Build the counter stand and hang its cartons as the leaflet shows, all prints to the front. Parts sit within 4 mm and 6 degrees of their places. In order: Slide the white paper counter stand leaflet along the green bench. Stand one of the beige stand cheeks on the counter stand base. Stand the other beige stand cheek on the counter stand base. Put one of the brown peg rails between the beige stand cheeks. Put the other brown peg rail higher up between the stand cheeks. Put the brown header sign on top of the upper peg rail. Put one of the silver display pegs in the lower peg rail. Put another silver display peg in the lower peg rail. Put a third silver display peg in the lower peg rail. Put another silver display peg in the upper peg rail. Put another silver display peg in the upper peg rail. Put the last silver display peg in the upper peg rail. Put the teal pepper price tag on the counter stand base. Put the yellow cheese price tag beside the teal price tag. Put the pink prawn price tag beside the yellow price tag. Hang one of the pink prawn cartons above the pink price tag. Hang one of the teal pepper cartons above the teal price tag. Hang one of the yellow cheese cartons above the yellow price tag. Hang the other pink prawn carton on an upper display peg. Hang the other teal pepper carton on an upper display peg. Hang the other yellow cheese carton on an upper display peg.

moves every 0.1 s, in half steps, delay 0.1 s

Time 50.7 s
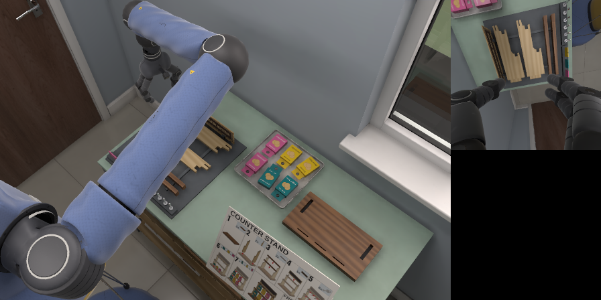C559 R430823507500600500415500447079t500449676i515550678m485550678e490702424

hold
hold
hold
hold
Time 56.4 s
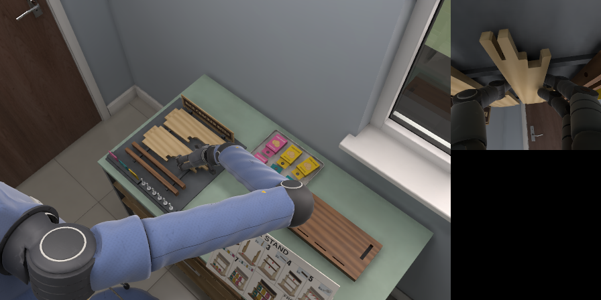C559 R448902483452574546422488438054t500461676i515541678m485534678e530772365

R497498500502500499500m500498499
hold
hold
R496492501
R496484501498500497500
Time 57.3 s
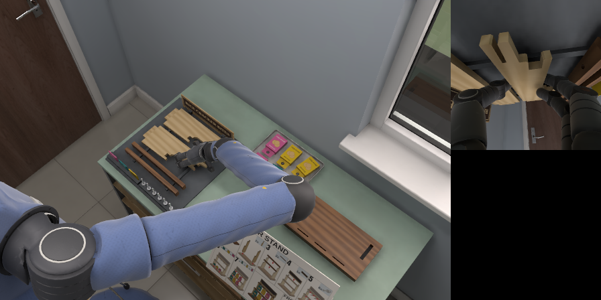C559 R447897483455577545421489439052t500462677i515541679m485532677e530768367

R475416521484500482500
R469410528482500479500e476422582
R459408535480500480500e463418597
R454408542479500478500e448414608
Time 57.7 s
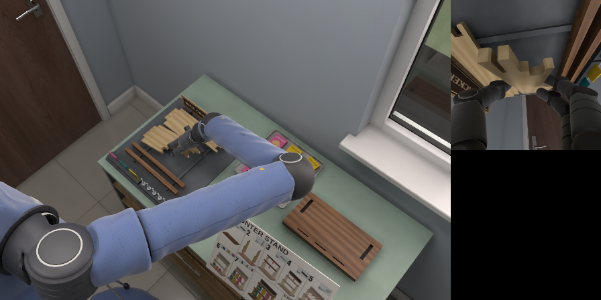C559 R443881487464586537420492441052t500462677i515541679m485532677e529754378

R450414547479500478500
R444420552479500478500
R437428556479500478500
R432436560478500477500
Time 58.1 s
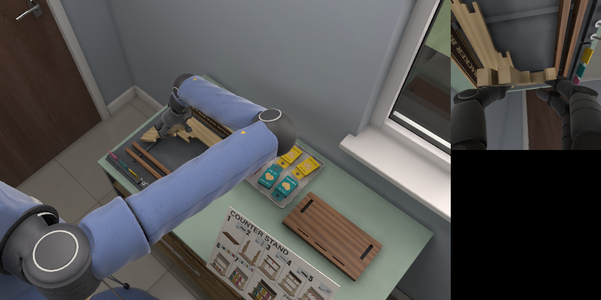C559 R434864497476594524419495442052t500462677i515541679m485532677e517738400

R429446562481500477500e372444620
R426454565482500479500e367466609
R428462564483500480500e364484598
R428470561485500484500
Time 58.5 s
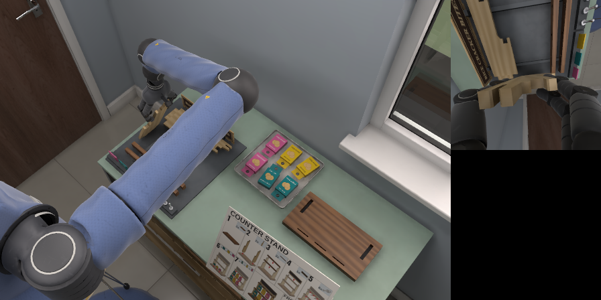C559 R420853509490599510419498442052t500462677i515541679m485532677e493727424

R436474555489500486500
R446478548493502490500
R457472537495502494500
R469468525e443474525
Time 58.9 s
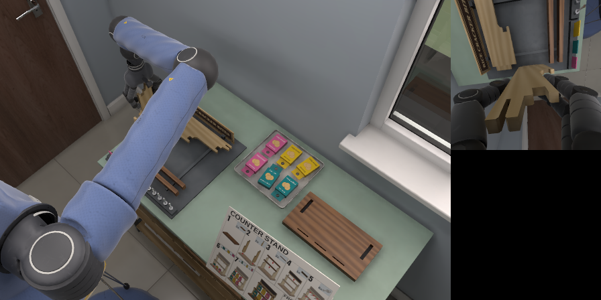C559 R408848521499600501418500442052t500462677i515541679m485532677e469725438

R481466514e468468514
R490470507502500499500
R494476502
R496486501
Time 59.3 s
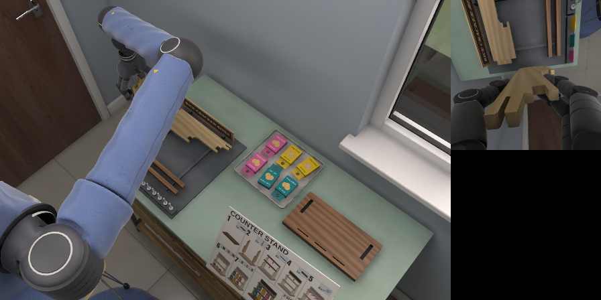C559 R404842525501600501418501443052t500462677i515541679m485532677e461719441

R497490500
hold
hold
hold
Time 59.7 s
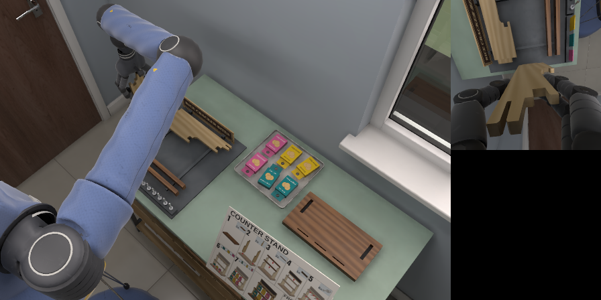C559 R403840526501600501418501443052t500462677i515541679m485532677e461718442

hold
hold
R499498496
hold
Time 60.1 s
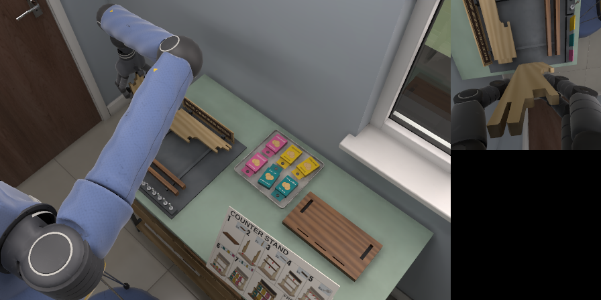C559 R403840526501600501418501443052t500462677i515541679m485532677e461718441

hold
hold
R502496496t500509498i500487497m500498500
R508494491t500518495i500480495m500492498
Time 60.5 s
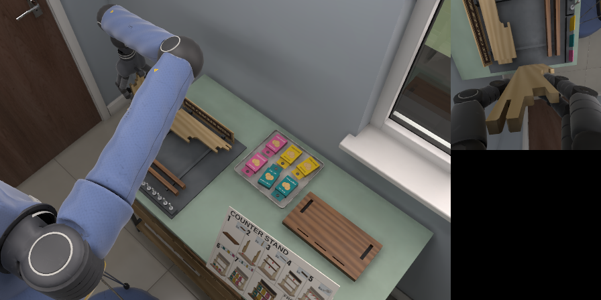C559 R403841525501600501418501443052t500462677i515541679m485532677e462718441

R523490481t500525493i500475494m500487497
R539488471t500524493i500474494m500489497
R561486458t500524493i500470493m500491498
R576484448498500501500i500468492
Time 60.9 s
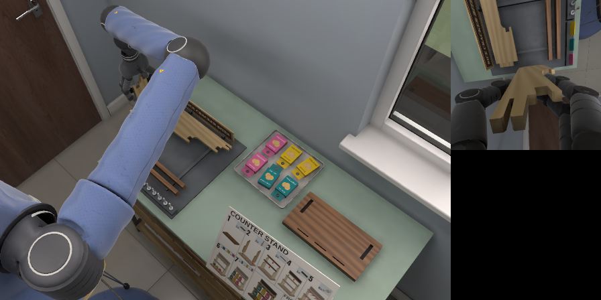C559 R408840522501600501418501443044t500466676i515543679m485521674e468717439

R591480438e586478451
R597478433
R602476429
R602476429498498501500
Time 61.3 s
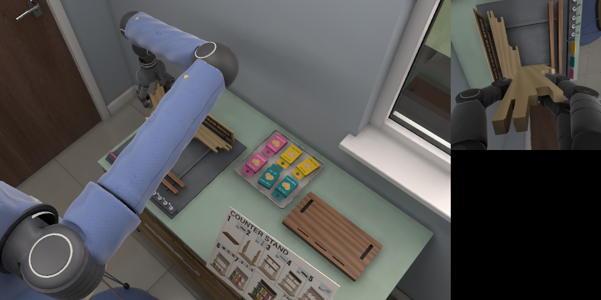C559 R426837509501600501418501442041t500466676i515544679m485516673e487712428

R602478429
R602480429e583480424
R605480430e576482424
R605480430497500500500e573486421
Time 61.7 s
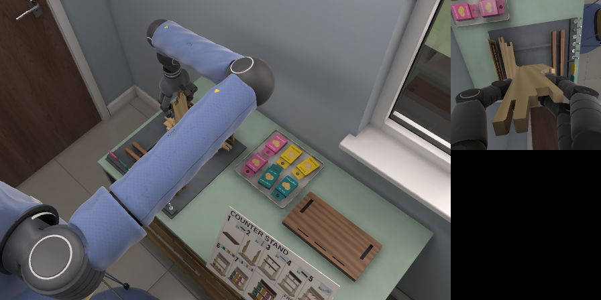C559 R449833494500600501419501442041t500466676i515544679m485516673e507708411

R604484428e571486415
R604486428e566488414
R604486428e562492412
R605486430e559494409
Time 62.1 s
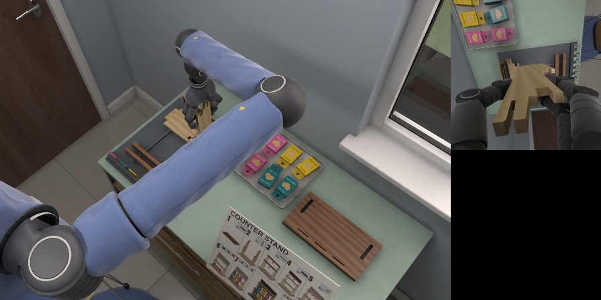C559 R471830479500600501419501442041t500466676i515544679m485516673e522704392

R604490428498500501500e555498407
R604492428e548496410
R605494430
R605494430
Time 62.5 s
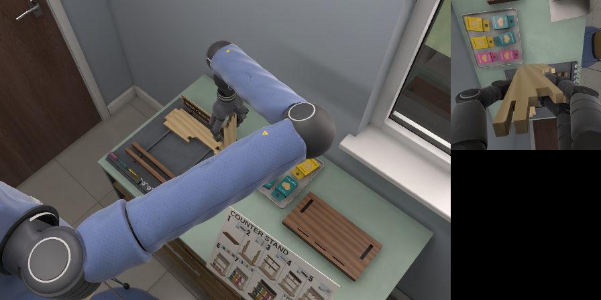C559 R494828463499600501419500442041t500466676i515544679m485516673e534703371

R604496428497500500500
R604496428e530502416
R604496428e527502413
R602494429e522500416
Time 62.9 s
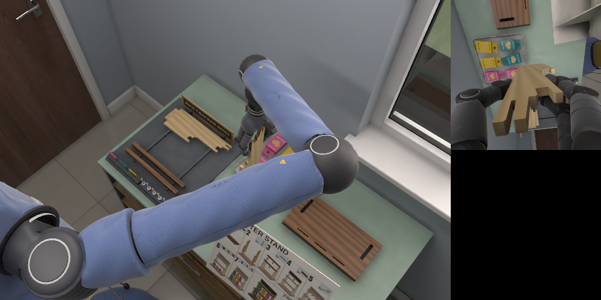C559 R516828448499600500419499441041t500466676i515544679m485516673e542703351

R604496428e519506421
R603496431e517510423
R604498428e514508425
R604498428500500500500e510508430
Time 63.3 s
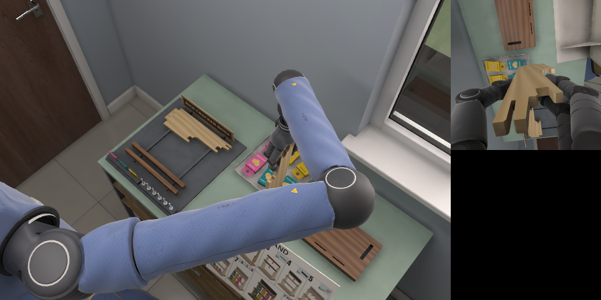C559 R539828433499600500419499441041t500466676i515544679m485516673e546703333

R604498428e508510437
R605496430e506508444
R605496430499500498500
R604500428
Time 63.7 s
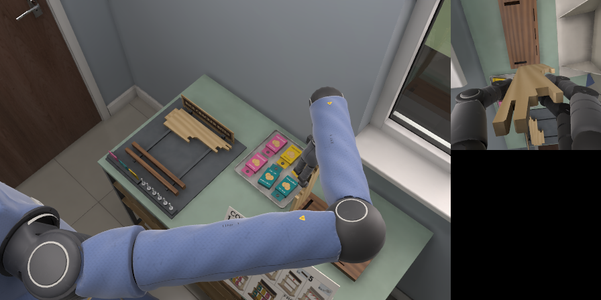C559 R562829417498600500419499441041t500466676i515544679m485516673e548704317

R604500428
R605498430499500498500e501508472
R603498431e501506477
R600500431e501510484
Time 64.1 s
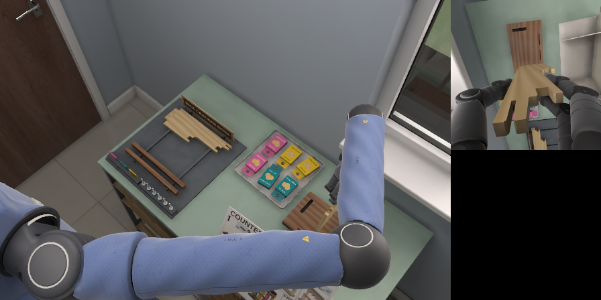C559 R584830402498600499419498441041t500466676i515544679m485516673e548707307

R594506435e501510494
R586512441
R570522453
R551530465e504540509
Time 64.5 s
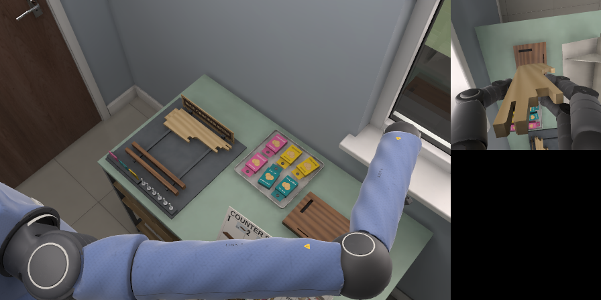C559 R605832388498600499419498441041t500466676i515544679m485516673e548708304

R529532479
R513530488
R502518496
R496508498
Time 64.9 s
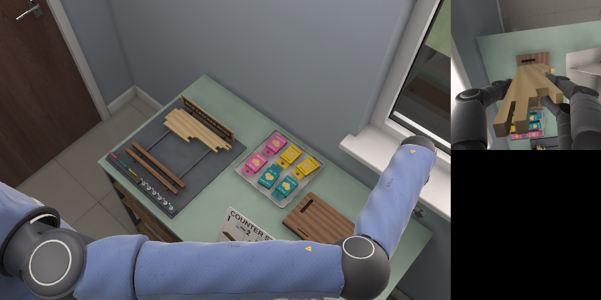C559 R613840382498600499419498441041t500466676i515544679m485516673e549714305

Rt500521494i500467491
R496498498
hold
hold
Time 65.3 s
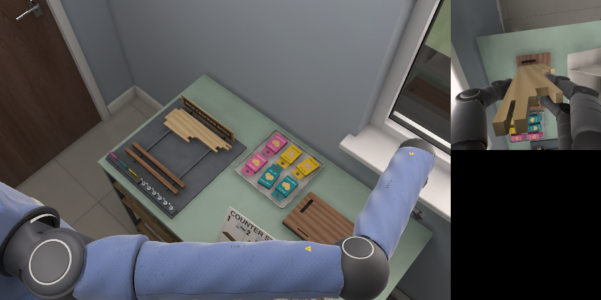C559 R613841382499600499419498441041t500466676i515544679m485516673e549715304

hold
hold
R494492499
R493492500
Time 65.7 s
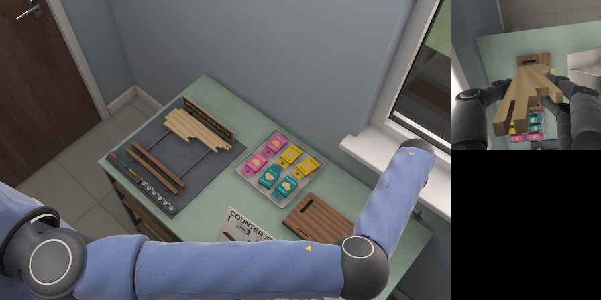C559 R613842382499600499419498441041t500466676i515544679m485516673e549715305

hold
hold
hold
R497496500
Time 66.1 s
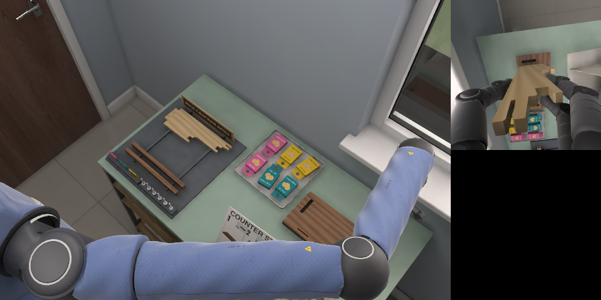C559 R613841382499600499419498441041t500466676i515544679m485516673e549715304

R498496501496500498500
R500498500494500495500
R500500503492500493500
R498502501490500493500
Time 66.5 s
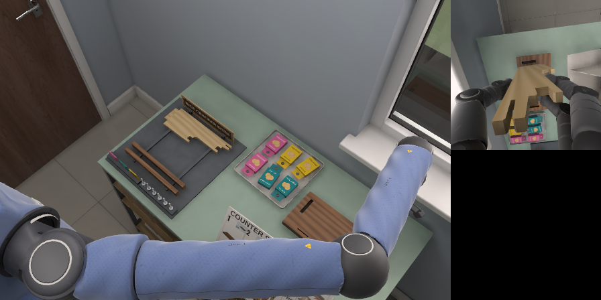C559 R613842383500600496419498441041t500466676i515544679m485516673e549714306

R500500503490502493500
R500498503494502495500
R499498498496500495500
R498496497498500497500
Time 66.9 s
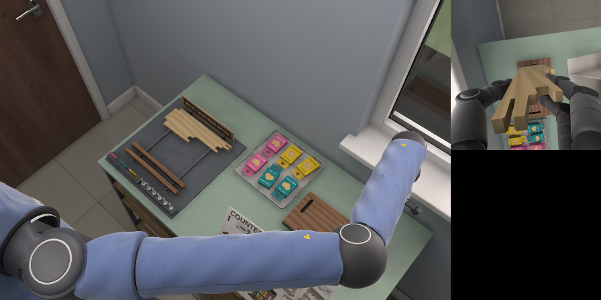C559 R614843383504599490419498442041t500466676i515544679m485516673e549714311

hold
R496494501
hold
hold
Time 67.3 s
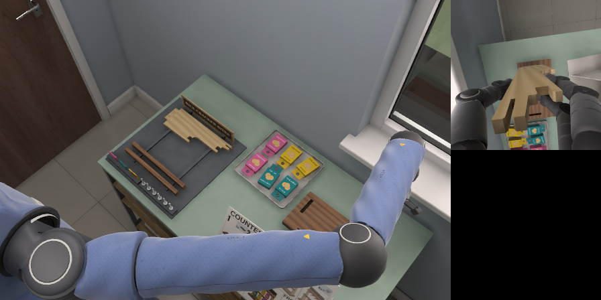C559 R614843383506599490419499442041t500466676i515544679m485516673e549714311

hold
R496496501
R496500501
R496504501
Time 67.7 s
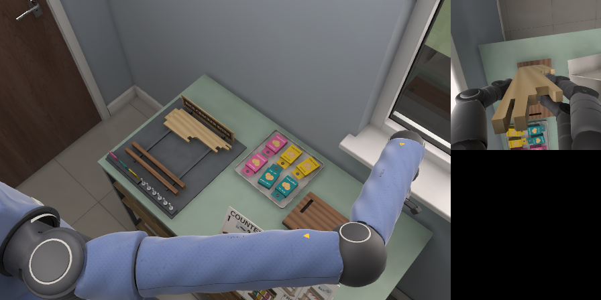C559 R614843383506599489419499442041t500466676i515544679m485516673e549714311

R496506501
R496506501
R496506501
R496506498
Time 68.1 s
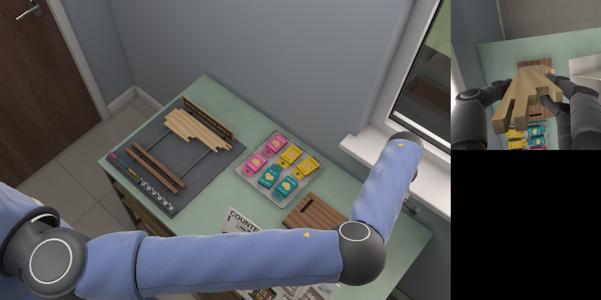C559 R614845383506599489419499442041t500466676i515544679m485516673e549715312

R498510497
R497494500
R497494500
hold
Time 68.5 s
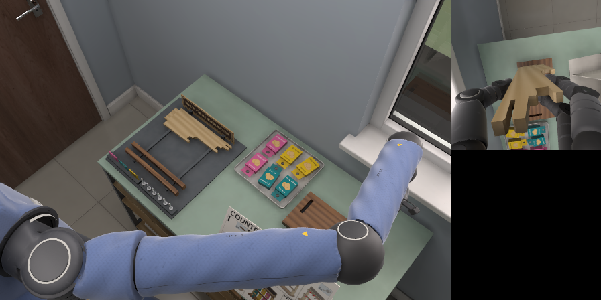C559 R614845384506599489419499442041t500466676i515544679m485516673e549715313

hold
hold
hold
R493486498
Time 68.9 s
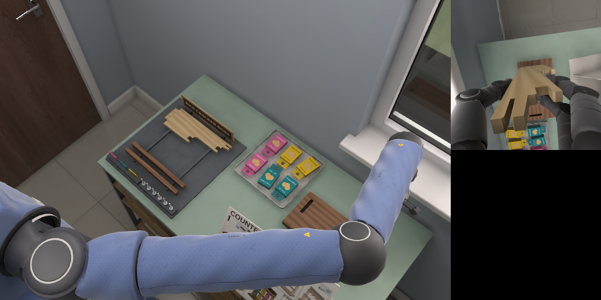C559 R614846384506599489419498442041t500466676i515544679m485516673e549715312

R496480498
hold
R497490500498500501500
hold
